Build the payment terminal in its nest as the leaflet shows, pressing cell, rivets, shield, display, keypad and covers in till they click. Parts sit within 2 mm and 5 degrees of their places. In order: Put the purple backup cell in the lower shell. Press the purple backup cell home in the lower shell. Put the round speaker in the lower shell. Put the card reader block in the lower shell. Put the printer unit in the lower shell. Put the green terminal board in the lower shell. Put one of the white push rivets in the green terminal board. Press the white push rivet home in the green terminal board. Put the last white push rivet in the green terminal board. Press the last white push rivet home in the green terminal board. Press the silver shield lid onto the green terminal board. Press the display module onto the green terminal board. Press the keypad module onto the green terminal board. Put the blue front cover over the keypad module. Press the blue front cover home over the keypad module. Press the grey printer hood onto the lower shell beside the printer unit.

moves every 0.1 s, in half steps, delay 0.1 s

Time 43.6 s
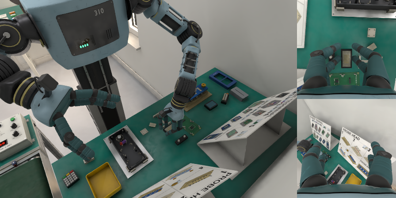C547 R471578304584551483474510404112t519434631i519566631m481566631r481434631e355580318 L508668359470592476438500578024t519520631i519480631m481479631r481521631e540603447

L362492448m500507499
L362492448500502500500
L364492449500502500500
L366492448
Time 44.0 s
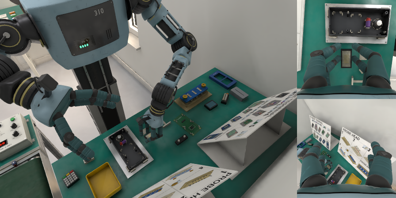C547 R471578304584551483474511404112t519434631i519566631m481566631r481434631e355580318 L487668350469592476438500579024t519520631i519480631m481479632r481521631e533610436

L375496453497502501500m500508498r500492498
L390502459497502501500e442518431
L420514471
L451522482m500508497
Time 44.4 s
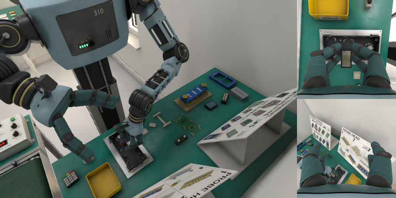C547 R471578304584551483474511404112t519434631i519566631m481566631r481434631e355580318 L468667342469592477439500580024t519520631i519480631m481479632r481521631e523615424

L476520494m500509497
hold
hold
Lr500491498
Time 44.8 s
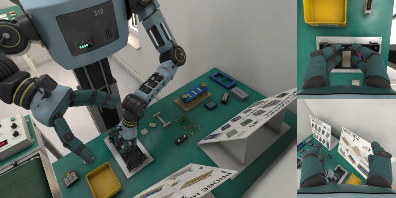C547 R471578304584551483474511404112t519434631i519566631m481566631r481434631e355580318 L463670340469592476440500580024t519520631i519480631m481479631r481521631e519616420

hold
Lm500509497
Lr500491497
hold
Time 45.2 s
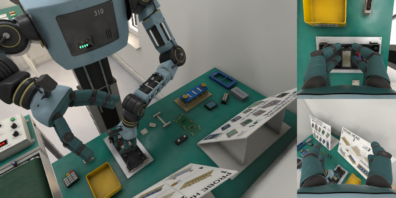C547 R471578304584551483474511404112t519434631i519566631m481566631r481434631e355580318 L463670340469592476440500580024t519520631i519480631m481479631r481521632e519616420

L503500504m500509497r500490497
hold
hold
L503498504r500490497
Lm500510497
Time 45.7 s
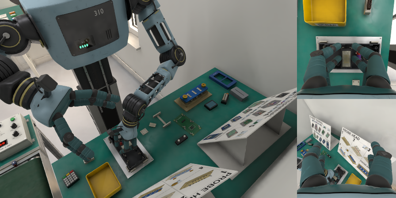C547 R471578304584551483474511404112t519434631i519566631m481566631r481434631e355580318 L464671341469592476440500580024t519520631i519480631m481479631r481521631e519616420

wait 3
L498500503501502498500
L496502503502502497500r500489496
L496506503
L498510503
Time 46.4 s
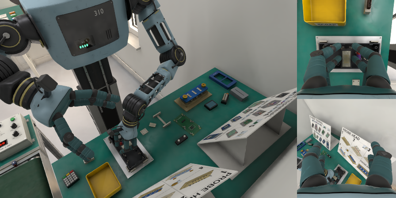C547 R471578304584551483474511404112t519434631i519566631m481566631r481434631e355580318 L464671341469592477440500580024t519520631i519480631m481479631r481521631e519616420

L501512503m500511497
L501514503
L501514503
L499514502
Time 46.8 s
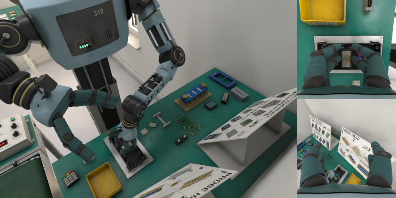C547 R471578304584551483474511404112t519434631i519566631m481566631r481434631e355580318 L463673341470593477440500580024t519520631i519480631m481479631r481520631e518616419

L501514503
L501514503
L501514503m500512497
L501512503r500489497
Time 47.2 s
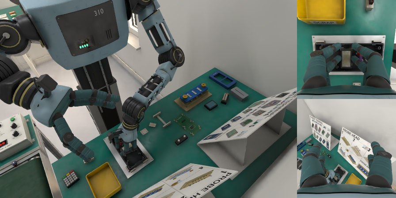C547 R471578304584551483474511404112t519434631i519566631m481566631r481434631e355580318 L463675341470593477440500580024t519520631i519480631m481479631r481520631e518616420

L501510503
Lt500506500i500494500m500507497r500494498
Lm500506497r500495498
Li500495500m500505497r500496498
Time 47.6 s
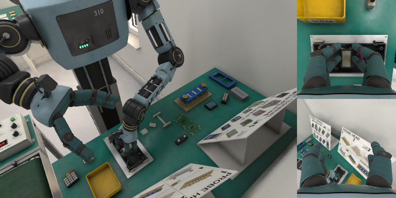C547 R471578304584551483474511404112t519434631i519566631m481566631r481434631e355580318 L463677341470593477440500580026t519521631i519479631m481479631r481521631e517617420

Lm500504498r500497498
Lm500503498r500497498
Lm500502499r500498499
Lm500501499r500498499
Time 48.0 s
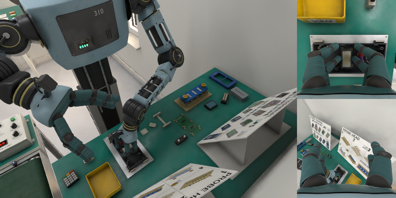C547 R471578304584551483474511404112t519434631i519566631m481566631r481434631e355580318 L463677341470593477440500580035t519526631i519474631m481479630r481522630e517617420

Lr500499499
Lm500500499
Lm500499500r500500499
Lr500501501
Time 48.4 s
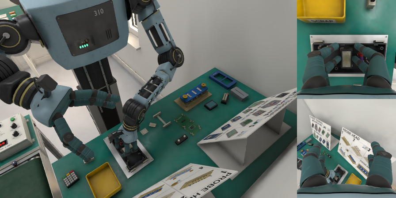C547 R471578304584551483474511404112t519434631i519566631m481566631r481434631e355580318 L463677341470593477440500580035t519526631i519474631m481478630r481522630e517617420

Lm500499501
Lm500498501r500502501
Lm500498501r500502501
Lm500498501
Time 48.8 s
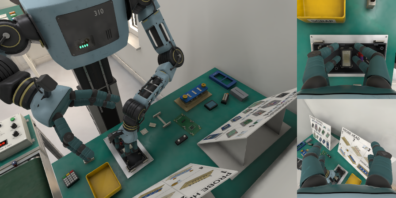C547 R471578304584551483474511404112t519434631i519566631m481566631r481434631e355580318 L463677341470593477440500580035t519526631i519474631m481476631r481524631e517617420

hold
Lr500501500
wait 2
R502498505
R504498514505498498500
R509496525513494493500e500500500
R516492541526490487500e499500502
R522484558541488479500e499500502
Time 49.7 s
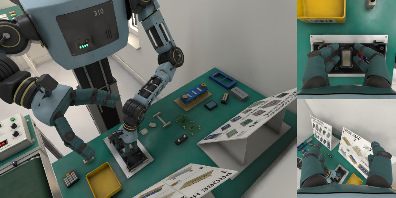C547 R471578305585551485475513404112t519434631i519566631m481566631r481434631e355581318 L463677341470593477440500580035t519526631i519474631m481475631r481525631e517617420

R528474573556484474500e500502500
R531462584571482467500e502504501
R531446588586484461500e499504502
R528428582601486458500e499504502
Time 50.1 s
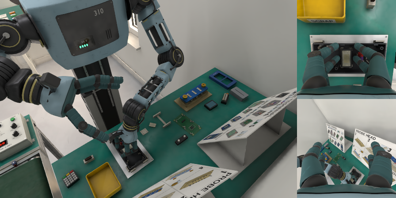C547 R475575315591542503485540410112t519434631i519566631m481566631r481434631e355581318 L463677341470593477440500580035t519526631i519474631m481475631r481525631e517617420

R524410568618490456500e499504502
R519398540633496455500e499506502
R516396504648504457500e499508502
R511408460661514462500e501510503
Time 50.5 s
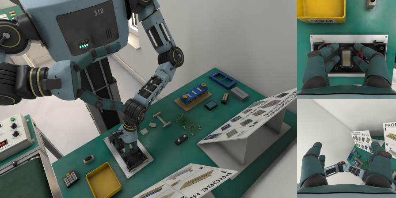C547 R479562327596511525504585447112t519434631i519566631m481566631r481434631e354580318 L464677341470593477440500580035t519526631i519474631m481475631r481525631e517617420

R510432416672524468500e501512503
R506474378680534477500e503512504
R504528353686544487500e501510503
R497594345690552501500e500510504
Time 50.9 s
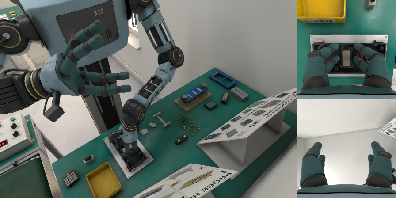C547 R481549317597476509520593531112t519434631i519566631m481566631r481434631e354581319 L463677341470593477440500580035t519526631i519474631m481475631r481525631e517617420

R486660357692558518500e500508504
R472716390690562533500
R454758440685562546500
R432770494678560558500
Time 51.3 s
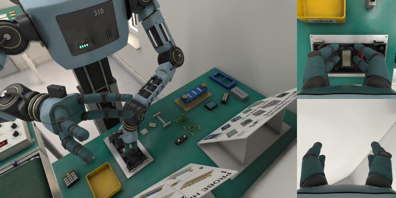C547 R480567292593496463536526589112t519434631i519566631m481566631r481434631e354582319 L464677341470593477440500580035t519526631i519474631m481475631r481525631e517617420

R411750540672560562500
R396708575666560560500
R389660601656560562500
R387614620644558562500
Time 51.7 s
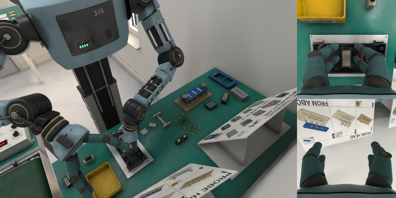C547 R468608293571560463565462566112t519434631i519566631m481566631r481434631e353582320 L463677341470593477440500580035t519526631i519474631m481475631r481525631e517617420

R390574631631550564500
R395538634616540563500
R403510629603530562500e508510498
R414488617588522556500
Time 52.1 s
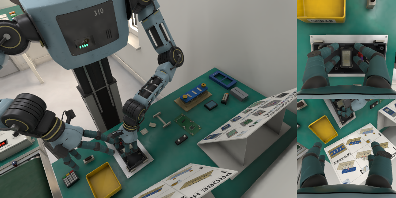C547 R450624312541591504591459511112t519434631i519566631m481566631r481434631e352580320 L463677341470593477440500580035t519526631i519474631m481475631r481525631e517617420

R425476602575514551500
R436468581561510543500
R449468563548504536500
R463474546535502527500
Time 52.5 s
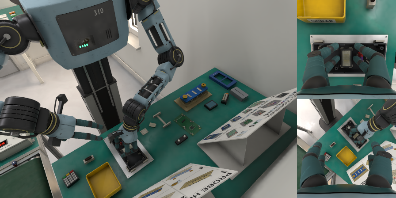C547 R437622329517590540598486488112t519434631i519566631m481566631r481434631e352580320 L463677341470593477440500580035t519526631i519474631m481475631r481525631e517617420

R476482530522500517500
hold
hold
hold
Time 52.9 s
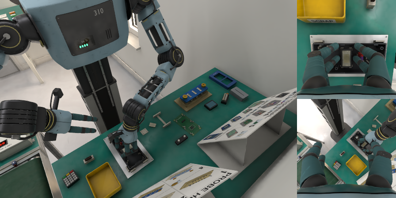C547 R432619335508584553599499486112t519434631i519566631m481566631r481434631e353581319 L463677341470593477440500580035t519526631i519474631m481475631r481525631e517617420

R500498504
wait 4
R502498505
R501498507
hold
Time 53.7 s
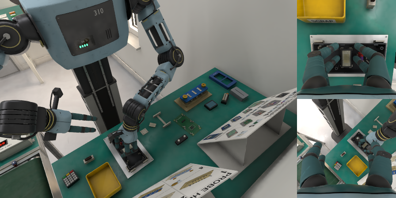C547 R432619335507584554599500487112t519434631i519566631m481566631r481434631e353581319 L463677341470593477440500580035t519526631i519474631m481475631r481525631e517617420

hold
hold
L499474502
L504450505t500506500i500494500m500494500r500506500
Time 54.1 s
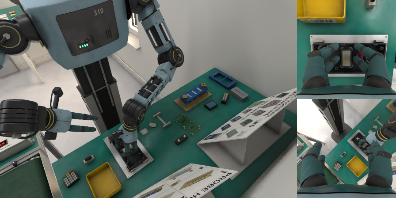C547 R432618336507584554599500487112t519434631i519566631m481566631r481434631e353581319 L463677341470593477440500580035t519526631i519474631m481475631r481525631e517617420

L526436519501506498500t500515500i500485500m500485500r500515500
L554440535505514496500
L584460554506522494500
L607478567507528492500r500505500
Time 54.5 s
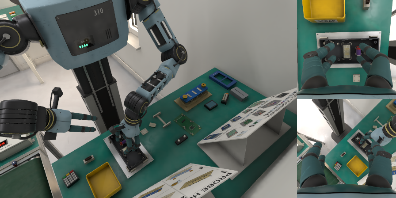C547 R432618335507584554599500486112t519434631i519566631m481566631r481434631e353581319 L468668344471593479443501582060t519539631i519462631m481463631r481537631e521615421

L620490576507532492500
L625496579506532490500e573456566
L627498580506534490500
L627498580506534490500
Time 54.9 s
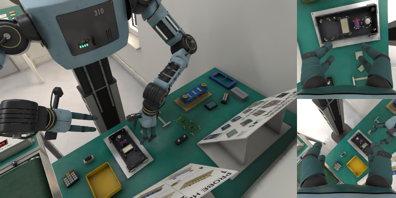C547 R432618336507584554599500486112t519434631i519566631m481566631r481434631e353581319 L486666355472595486457501590065t519541631i519460631m481460631r481540631e532610431

L629498581506534490500
L629498581506532490500
L629498581504532489500
L629498581504532489500
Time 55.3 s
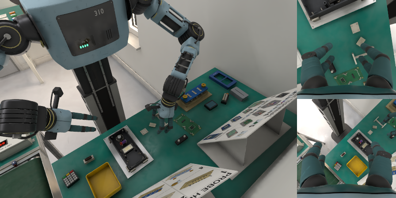C547 R432618336507584554599500486112t519434631i519566631m481566631r481434631e353581319 L506666367476597493474501597065t519541631i519460631m481460631r481540631e541602442

L629498581504534489500
L626498582502534488500
L626498582502534488500
L626498582501532489500
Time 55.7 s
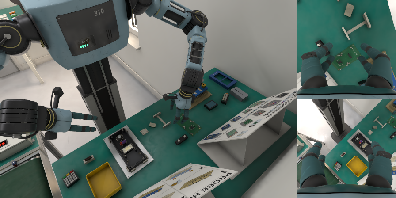C547 R432618336507584554599500486112t519434631i519566631m481566631r481434631e353581319 L526666380481598498492501600065t519541631i519460631m481460631r481540631e545594453

L627498580501532489500
L627498580500532488500
L625498579500532488500
L625498579500532488500
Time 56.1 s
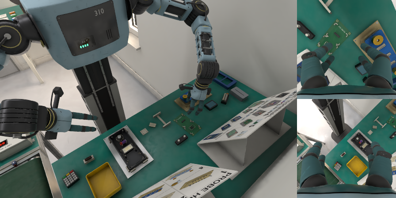C547 R432618336507584554599500486112t519434631i519566631m481566631r481434631e353581319 L546666392486599501509501600065t519541631i519460631m481460631r481540631e547586463

L624498581500532488500
L624498581498532487500
L624498581498532487500
L624498581498532487500
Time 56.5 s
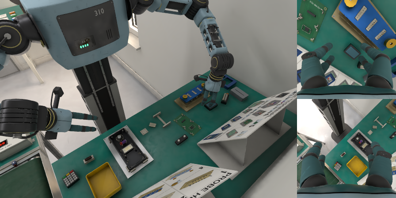C547 R432618336507584554599500486112t519434631i519566631m481566631r481434631e353581319 L566666405492600502526501596065t519541631i519460631m481460631r481540631e547580469

L618498575497532489500
L608500569497528489500
L583510556496522491500
L560518540498516492500e504498493
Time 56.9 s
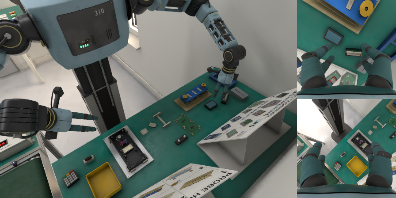C547 R432618336507584554599500486112t519434631i519566631m481566631r481434631e353581319 L584666416497600501542501591065t519541631i519460631m481460631r481540631e546577472

L535518524e502502492
hold
hold
hold
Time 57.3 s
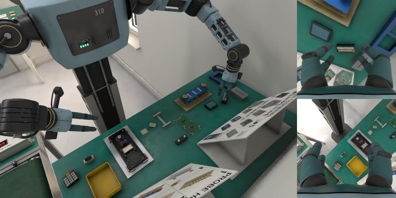C547 R432618336507584554599500487112t519434631i519566631m481566631r481434631e353581319 L590668420500600500547500588065t519541631i519460631m481460631r481540631e547577472

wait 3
L496498500
hold
L496498500
hold
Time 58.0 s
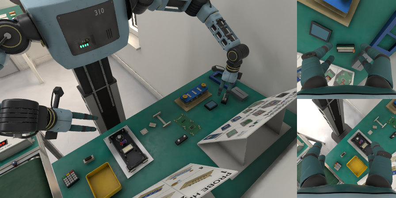C547 R432618336507584554599500487112t519434631i519566631m481566631r481434631e353581319 L590668420500600500547500588065t519541631i519460631m481460631r481540631e547577472

hold
L497514501
L497530501
L496544500
L497548501
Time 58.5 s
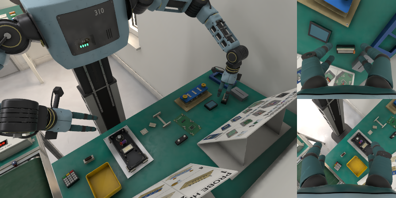C547 R432618336507584554599500487112t519434631i519566631m481566631r481434631e353581319 L590671420500600500547500588065t519541631i519460631m481460631r481540631e547578471

L497544501
L497534501
L497520501500500500500
L497510501
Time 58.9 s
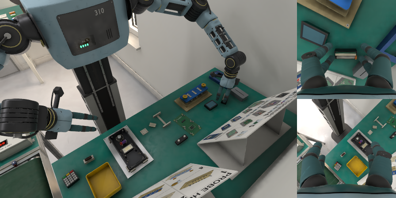C547 R432618336507584554599500487112t519434631i519566631m481566631r481434631e353581319 L590678420500600500547500588065t519541631i519460631m481460631r481540631e547582468

hold
Lt500495500i500505500m500505500r500495500
hold
Li500505500m500505500r500495500
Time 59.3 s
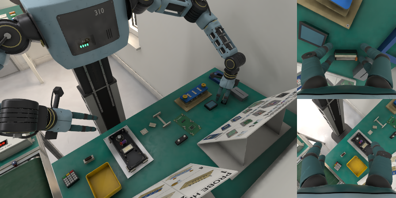C547 R432618336507584554599500487112t519434631i519566631m481566631r481434631e353581319 L590679420500600500547500588061t519539631i519461631m481462631r481539631e547582468

Lt500499500i500501500m500501500r500499500
Lt500493499i500510499m500511499r500489499
Lt500492499i500511499m500513499r500488499
Lt500491499i500513498m500515498r500485498
Lt500502500i500497500m500501500r500499500
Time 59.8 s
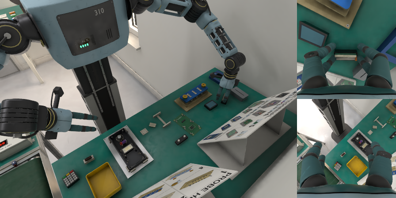C547 R432618336507584554599500487112t519434631i519566631m481566631r481434631e353581319 L590679420500600500547500588046t519531631i519470631m481466631r481535631e547582468

L497496501r500498500
L497482501t500505501
L497464501
L499446502m500502500r500497500
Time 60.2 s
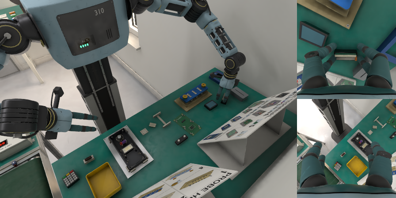C547 R432618336507584554599500487112t519434631i519566631m481566631r481434631e353581319 L590678420500600500547500588048t519533631i519468631m481465631r481535631e547582468

L499438502r500496500
L499452502m500503500
hold
L498488499
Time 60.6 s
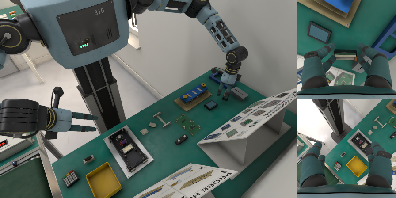C547 R432618336507584554599500487112t519434631i519566631m481566631r481434631e353581319 L590670420500600500547500588050t519533631i519467631m481465631r481534631e547578471

Lm500504499r500496499
Lm500505499
hold
L496498500
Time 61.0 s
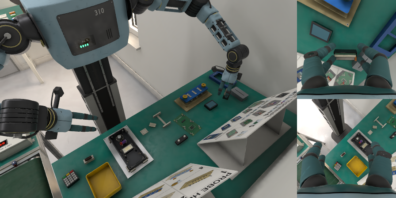C547 R432618336507584554599500487112t519434631i519566631m481566631r481434631e353581319 L590669420500600500547500588050t519533631i519467631m481465631r481534631e547577471

L488498493500494500500m500505500r500495500
L475498484500484500500
L458496468500472500500m500506500
L441496453500460500500r500494499
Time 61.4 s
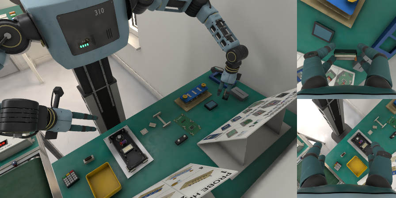C547 R432618336507584554599500487112t519434631i519566631m481566631r481434631e353581319 L588669418500600500543500590050t519533631i519467631m481465631r481534631e547577471

L424494439500450500500m500506499
L409496429500440500500m500506499
L400494421500432500500
L395494418498428499500m500507499r500494499
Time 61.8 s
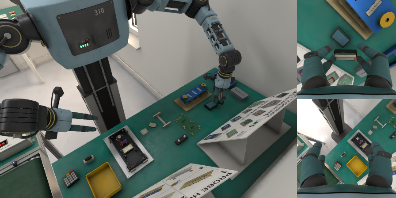C547 R432618336507584554599500487112t519434631i519566631m481566631r481434631e353581319 L577668409500600501517499599050t519533631i519467631m481466631r481534631e547578470

L392494414497426501500
L392494414497426501500r500493499e504532456
L392496414499426502500m500507499
L392494414500426500500
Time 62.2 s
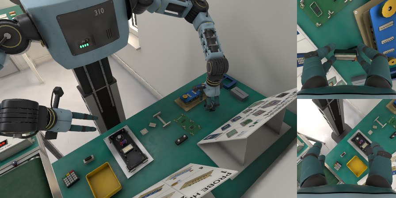C547 R432618336507584554599500487112t519434631i519566631m481566631r481434631e353581319 L560668395500600500478500597050t519533631i519467631m481466631r481534631e547583466

L392494414500426500500m500508499
L392494414500426500500
L392494414497426501500
L391494416497426501500r500492500
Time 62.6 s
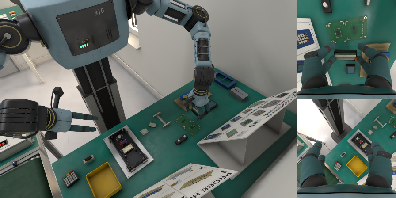C547 R432618336507584554599500487112t519434631i519566631m481566631r481434631e353581319 L544667381500600501442499581050t519533631i519467631m481466631r481534631e547590456

L391494416498428499500
L391494416500428500500m500509499
L392494414500426500500r500492499e460550407
L394494415500426500500e454546406
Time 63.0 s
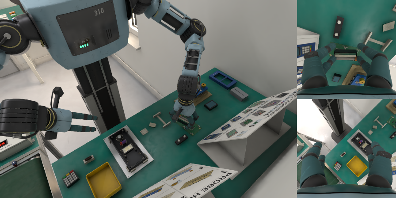C547 R432618336507584554599500487112t519434631i519566631m481566631r481434631e353581319 L527667368500600500415500553050t519533631i519467631m481466631r481534632e543599444

L394494415498426499500e446542404
L394494415498426499500e436538405
L391494416498426499500r500491499e429534405
L391494416497426501500r500491498e422528406
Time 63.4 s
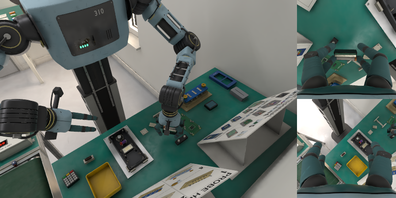C547 R432618336507584554599500487112t519434631i519566631m481566631r481434631e353581319 L511666354500600501401500515050t519533631i519467631m481466631r481534632e535606429

L391494416497428501500m500510498
L393494417498428499500
L396494419498428499500
L401494422498430499500
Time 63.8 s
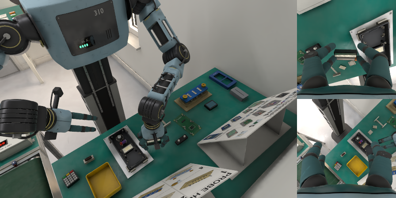C547 R432618336507584554599500487112t519434631i519566631m481566631r481434631e353581319 L494666340500600501403500476050t519533631i519467631m481466631r481534631e522610414

L412498432497438501500
L425504442497448501500r500490499
L446514461497464501500
L467522477498478499500
